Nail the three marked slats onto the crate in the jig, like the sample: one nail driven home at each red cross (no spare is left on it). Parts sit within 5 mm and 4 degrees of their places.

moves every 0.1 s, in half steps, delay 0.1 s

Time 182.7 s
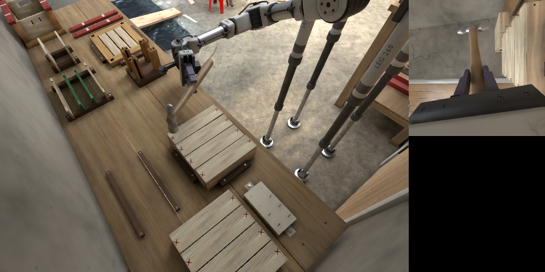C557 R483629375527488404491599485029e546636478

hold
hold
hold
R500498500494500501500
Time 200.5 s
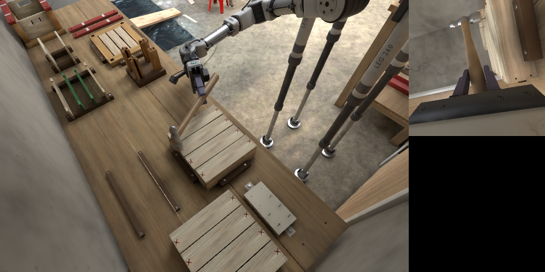C557 R490641373525498403502600499031e550632482

R538352512454500523500e535540493
R497532508504500498500e503504500
R456692496554500473500e459460502
R467630491538500481500e468470499
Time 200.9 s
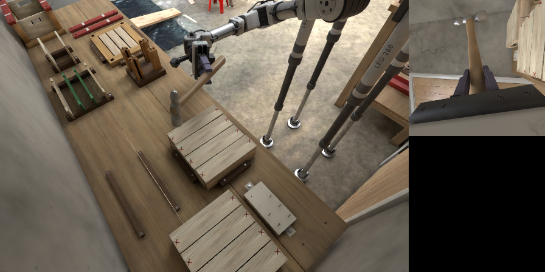C557 R494623373525484404493598482030e554636482

R506446492484500508500e506514495
R534346500455502522500e534536497
R537352514454500523500e535540493
R497532508504500498500e504504498
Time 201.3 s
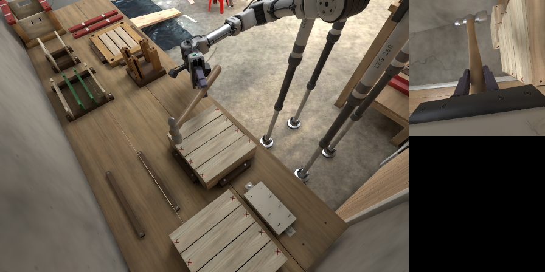C557 R493627372525489404495599487030e552634482

R456692496557500472500e459458502
R468632489538500481500e467472501
R503456492484500508500e504512495
R520396492472502515500e520520500
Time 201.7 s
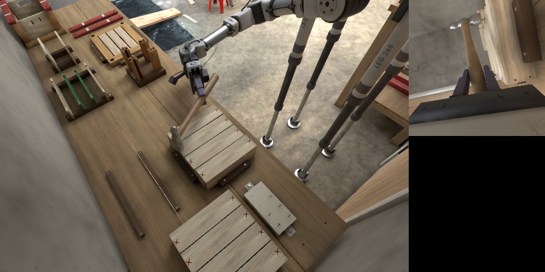C557 R489642372525499403502600499030e549633481

R516418499475500514500e515520496
R507466500e510520493
R500488500492500501500e505512494
Re505508496
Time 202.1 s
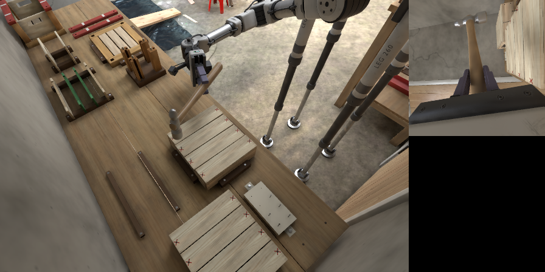C557 R492627371525488404495599486029e552635482

hold
hold
R515444506479498515500
R522424511473496520500
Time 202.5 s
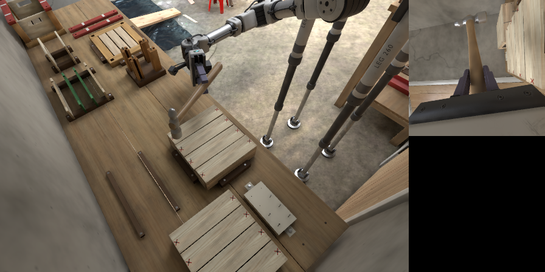C557 R492627371524488404495599486029e552635481

R492556504513496499500
R456706496561500473500
R469636492541502480500
R506446492483500510500
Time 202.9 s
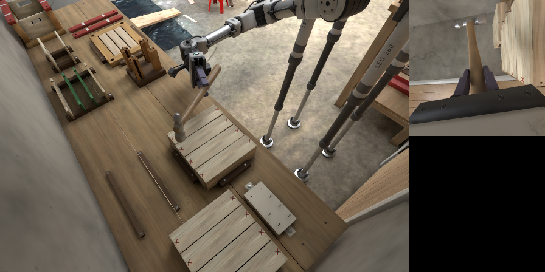C557 R491638372527498404498600497030e549633481

R534342497455502522500
R536348511452500522500
R497532508502500497500
R458696497556500474500
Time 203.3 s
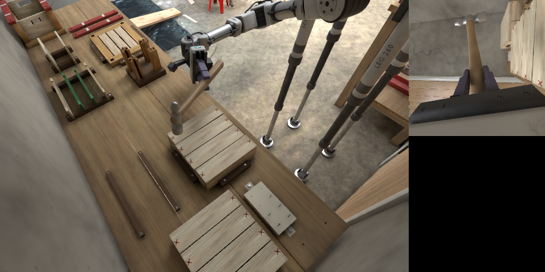C557 R494620372527483405488597479030e552637480

R469634492538500481500
R505446494484500508500
R533342499455502522500
R536350511454500523500
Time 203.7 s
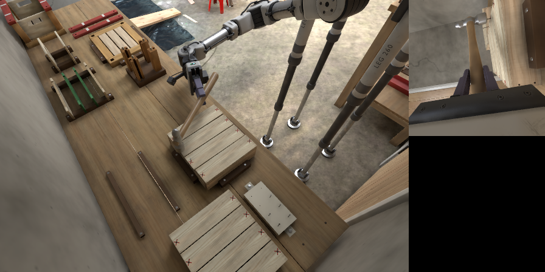C557 R490637370526496404497600495030e549635480

R497532508505500496500e498492506
R458696497557500472500e457448508
R469634492538500481500e469468502
R506446492483500510500e508512496
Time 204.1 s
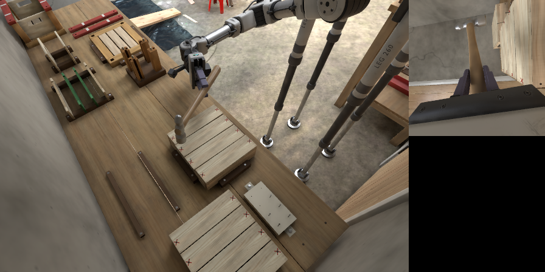C557 R490639371527498404498600497030e548633481

R533342499455502522500e533534499
R536348511452500522500e534538495
R497534508504500495500e504506498
R458696497557500472500e462462502
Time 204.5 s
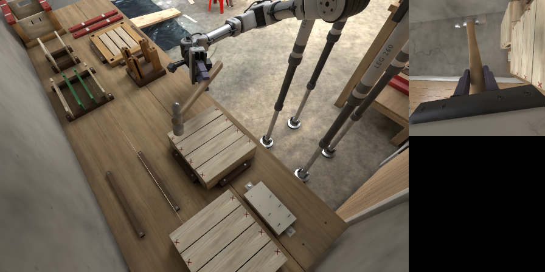C557 R494620371527483405488597479029e552637480

R469634492538500481500e470472501
R506446492483500510500e505512496
R533344499459502520500e534534497
R536348511458500521500e535538493
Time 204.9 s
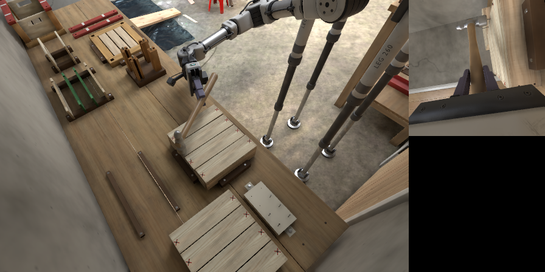C557 R490638370526496404497600496030e548634480

R497530508505500496500e504506498
R458696497554500473500e460462501
R467634491538500481500e468474499
R504454491487500508500e504510495
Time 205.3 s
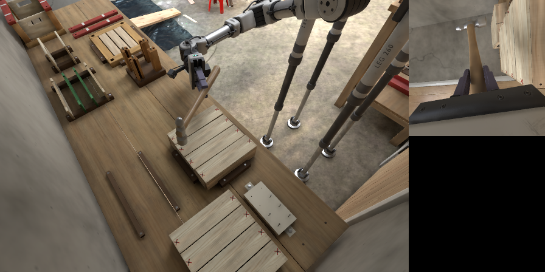C557 R490639370527499404499600499029e548633480

R519394491475502514500e519516501
R516418499473500513500e515518496
R504468501e510520493
hold
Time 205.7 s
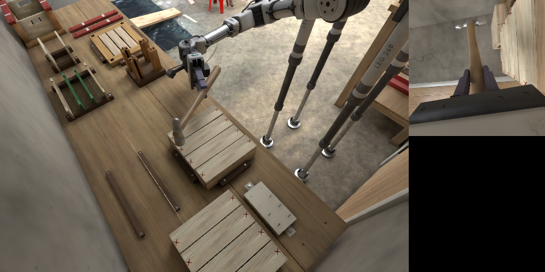C557 R491629369527492404493599490029e549635480

R503494500496500502500
R503496500493500503500
hold
hold
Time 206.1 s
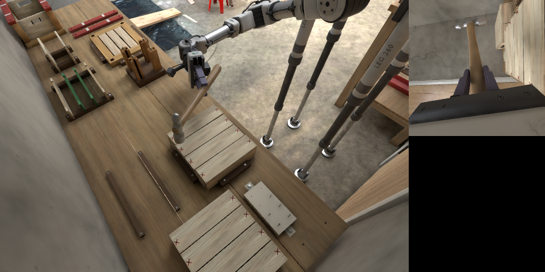C557 R492628369527490404493599488029e549635480

hold
R509444519479502509500
R512424531470506511500
R492558519512504494500
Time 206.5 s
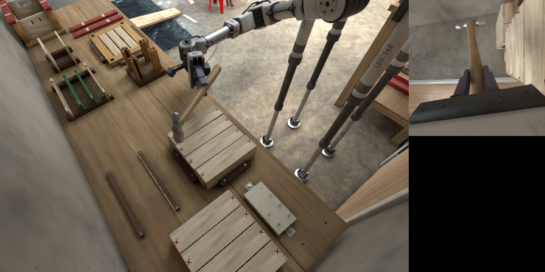C557 R492625370527487405491598484029e550637479

R469708495560502472500
R477636488540500479500
R502446494483500510500
R524340505456500523500
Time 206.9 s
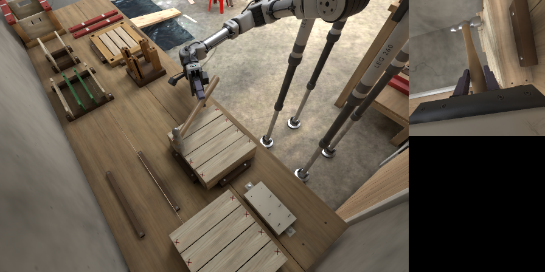C557 R489644371524500403500600500030e550635480

R527348517454500523500
R498530506502500497500e501494506
R470696491554500473500e463454510
R477634488538500481500e471468506
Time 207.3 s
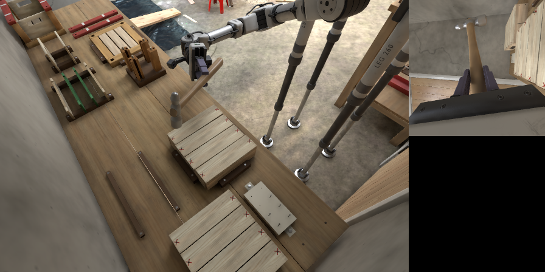C557 R492625372525485404490598482029e552638480

R504446495484500508500e506512495
R525340503455502522500e530532497
R528348515454500523500e530536492
R498532506504500498500e504508498
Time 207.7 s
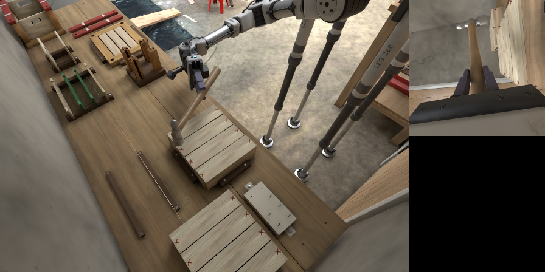C557 R491628371524490404493599488029e551635481

R467696491554500473500e467466501
R475636487537500480500e473476500
R504446495483500510500e506512495
R525342503456502523500e530532497
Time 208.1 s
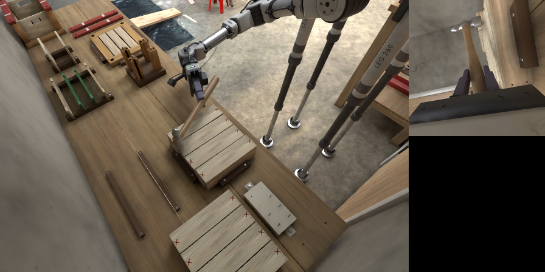C557 R488644371525500403500600500030e548634480

R527348517454500523500e530536492
R498532506502500497500e506506499
R468696489554500473500e466466503
R478636486538500481500e473476500
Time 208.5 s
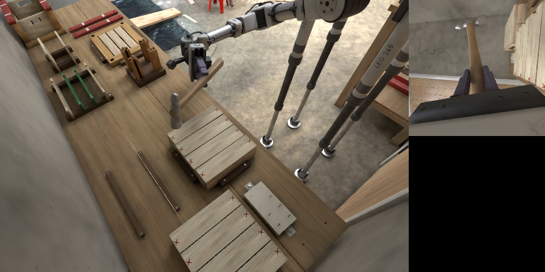C557 R492625372525485404490598483029e552637480

R504448495484500508500e506514495
R524342505455502522500e530530497
R527350517454500523500e529534494
R498530506504500498500e504504501
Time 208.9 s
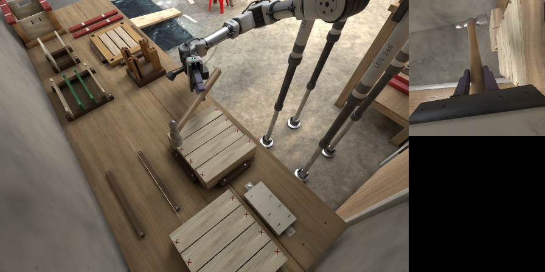C557 R490629370524490404493599488029e550636480

R468696489554500473500e466466503
R475634487538500481500e473476500
R502456494485500507500e505512494
R514394495472502515500e516516499
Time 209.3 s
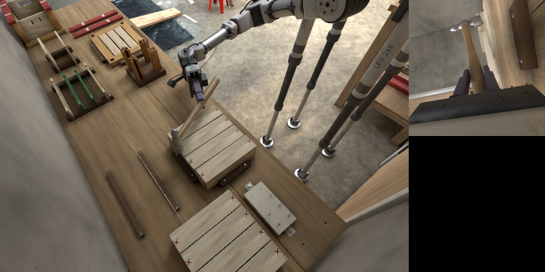C557 R488644370525500403499600500030e548634480

R512420501479500512500e511512498
R504466501488500506500e507510497
Re504506498
R500496500e502506497
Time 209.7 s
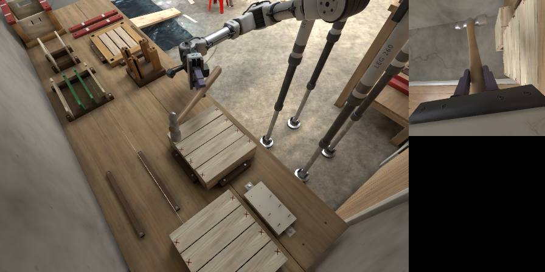C557 R490629370525489404493599487029e550636480

Re504510495
hold
hold
R512444514480498508500
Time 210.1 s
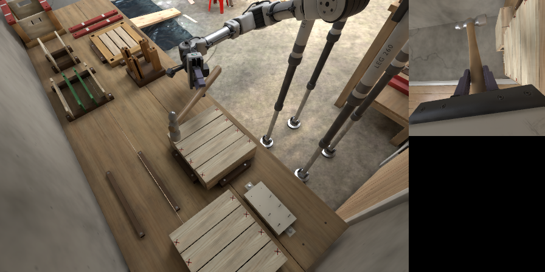C557 R490629370524489404493599487029e550636480

R520424524471496509500
R497558510511496491500
R470708491558498470500
R475638487541500480500
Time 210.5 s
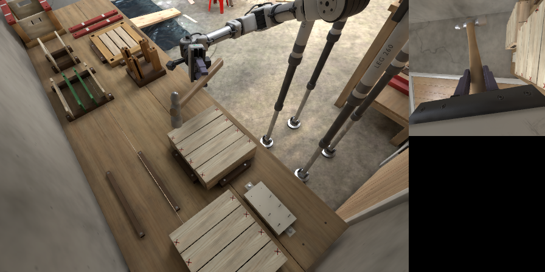C557 R492625372526484405492598481029e551638479

R504446495483502510500
R526338504455502522500
R528348515458500521500
R498532506510500497500
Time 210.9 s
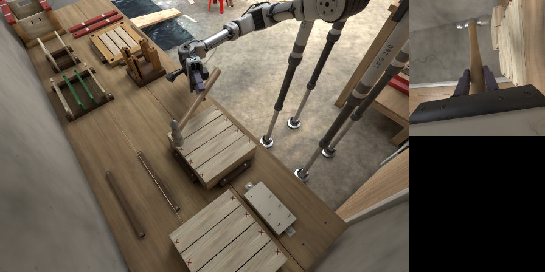C557 R490629371526487404494599485030e550638479

R470698491559500473500
R475636487538500481500
R502446494483500510500
R524340505455502522500
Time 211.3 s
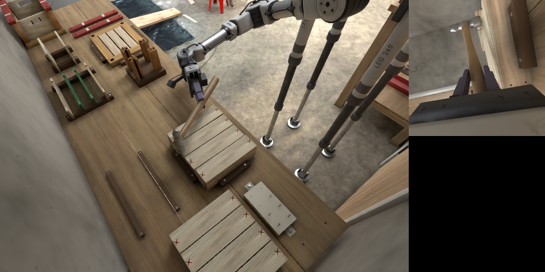C557 R488645370526500404501600500030e548635479

R528348515458502521500
R498534506508500496500e500488510
R470698491557500472500e463456508
R475636490538500481500e472472502
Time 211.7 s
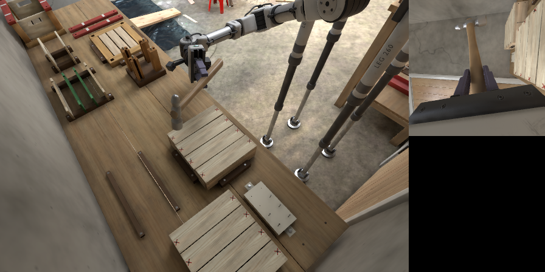C557 R491626371526485405492598483029e551638479

R504446495483500510500e506512495
R525340503456502523500e527528497
R528350515458500521500e527526497
R498534506508500496500e502496504
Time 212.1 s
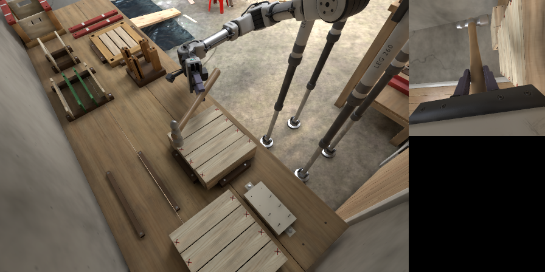C557 R490629370526488404494599486030e550637479

R470700491557500472500e466466503
R475636487538500481500e473478500
R500454493487500508500e502510494
R514392495472502515500e516516499
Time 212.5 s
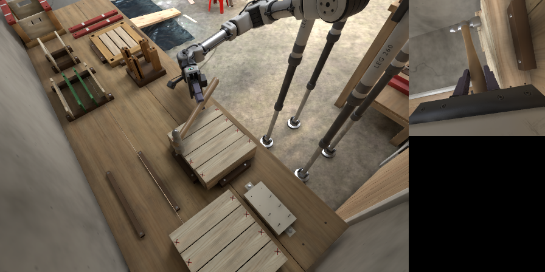C557 R488645370526500403501600500030e547635479

R512418501479502512500e510508500
R506466502e507510497
R502488501493500503500
hold
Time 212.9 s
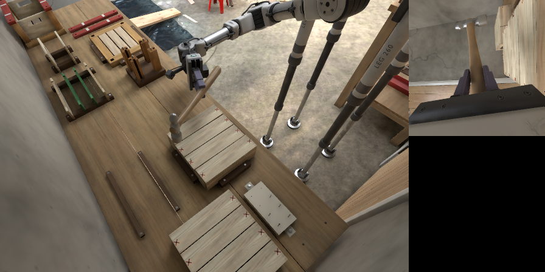C557 R490630369526489404494599487029e549636479

hold
R500496500
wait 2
R512444514477500508500
R519422521470498511500
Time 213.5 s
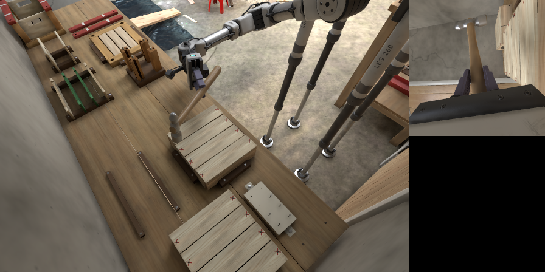C557 R490629369526489404494599487029e549637479

R497556510512498494500
R470708491560500472500
R475638487538502481500
R501456491484500508500
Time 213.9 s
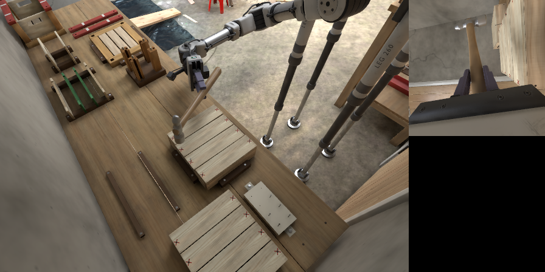C557 R489641371526497403500600497029e549636479

R514392495472500515500
R510414503476500512500
R505464504
hold
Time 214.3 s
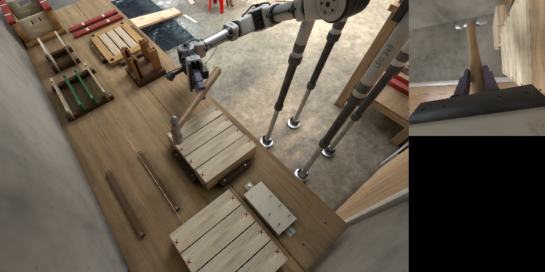C557 R490631370526489404495599487029e549638478

hold
R500496500
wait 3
R502494497
R505492494495498504500
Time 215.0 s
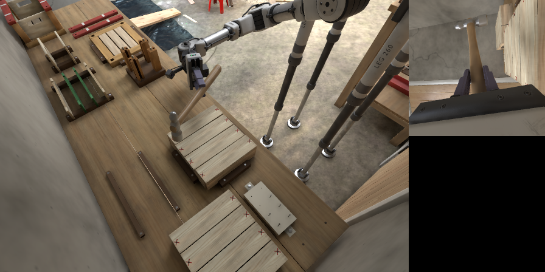C557 R490629370526488404495599486029e550638478

R508488489495494504500
R511486485495492504500
R511484481496492502500
R512482479496492502500
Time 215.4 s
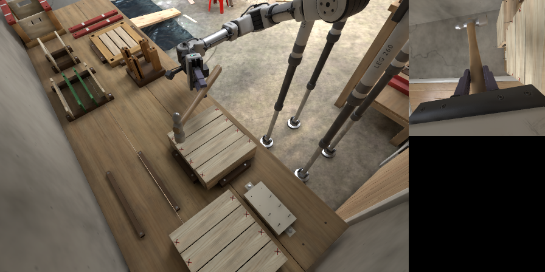C557 R491627367530488405494599485029e548637477

R511482481496492502500
R510484483496494502500
R509486487496496502500
R506488492496496502500
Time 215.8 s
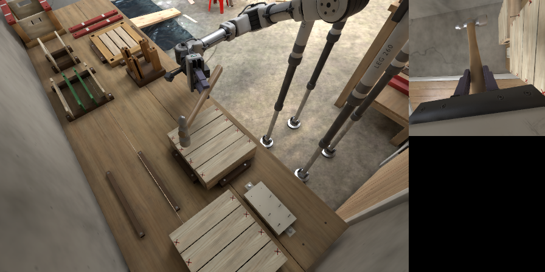C557 R494625363535488407494599486029e544636476

hold
hold
hold
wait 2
R509444501476500505500
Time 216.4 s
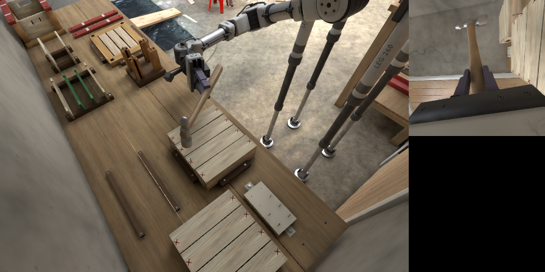C557 R494624363536489408494599486029e543635475

R512424501470500508500
R495560486514500495500e487486501
R477710474564498477500e464450506
R481638482541500485500e474468501
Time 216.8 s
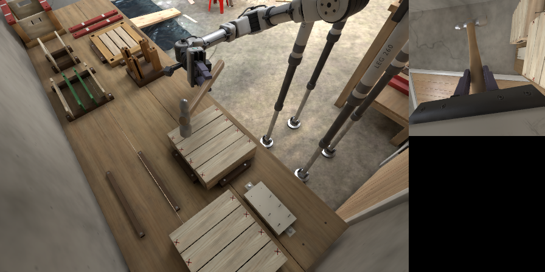C557 R495620362537484408493598480029e543636474

R502446497480500508500e505514494
R518340513453502518500e523528499
R521346525453500518500e525532496
R498534506505500496500e504506501
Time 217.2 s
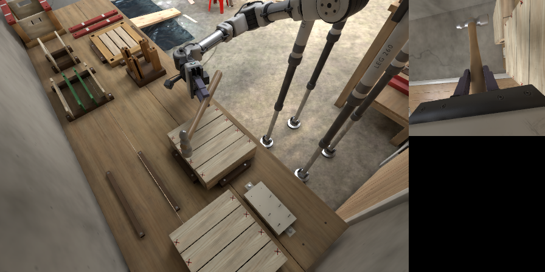C557 R494624360537488408495599485029e541634475

R477702484558500478500e473472500
R481638482541500485500e478478499
R501444496483500507500e504510495
R517338510453502518500e521526498
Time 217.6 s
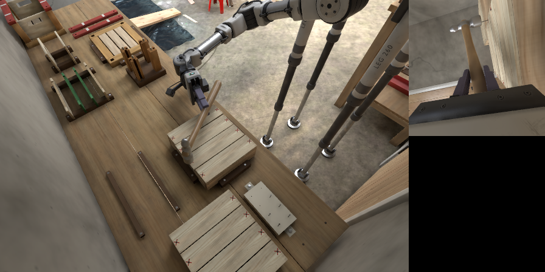C557 R492640359537498407501600499030e539633474

R521348525452500519500e525532496
R500534507504500498500e507506500
R477700484558500478500e476472500
R482636480541500485500e480480498
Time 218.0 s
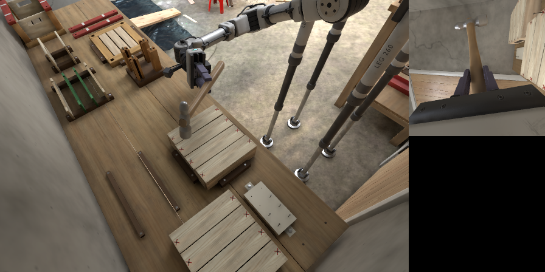C557 R495621362537485408493598481029e542636474

R502454494485500507500e501508496
R510392500472502512500e510512500
R508418506474500509500e510516497
R502466504485500504500e507516493
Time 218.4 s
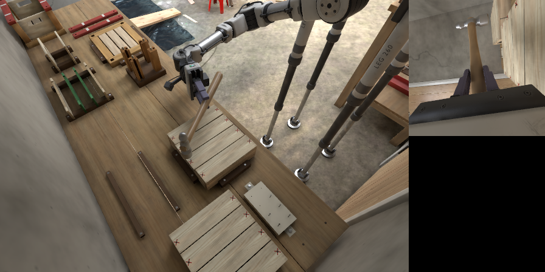C557 R493629359536492407496599490029e540634474

Re504510495
hold
hold
hold
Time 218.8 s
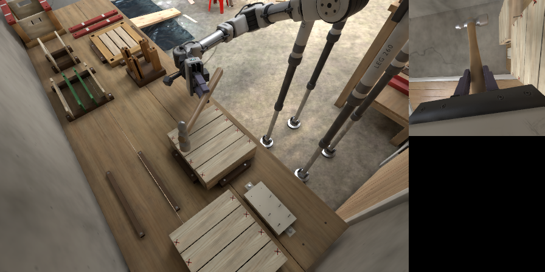C557 R493625360536488408495599485029e541635474

R514442508475496507500
R519420514467494511500
R499558502512496497500
R471712486562500478500
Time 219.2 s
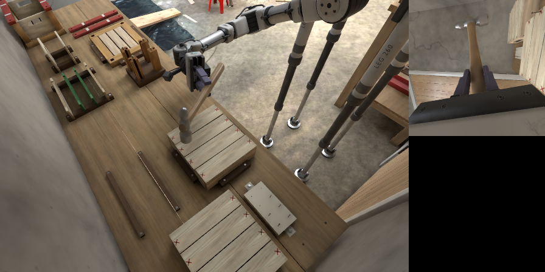C557 R495616361539479410492596474029e542637473

R476640485542500483500
R502446494483500507500
R525336506453502518500
R528344520450502518500
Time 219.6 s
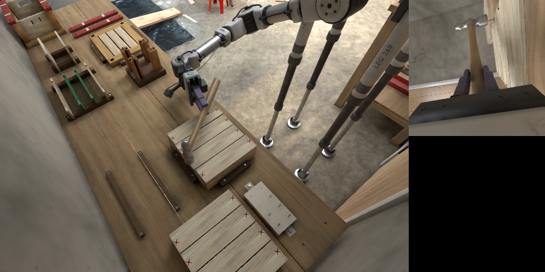C557 R492635358539494408499600494030e539635472

R500534507505500496500
R469702488558500478500
R476638485541500485500
R504446495483500507500
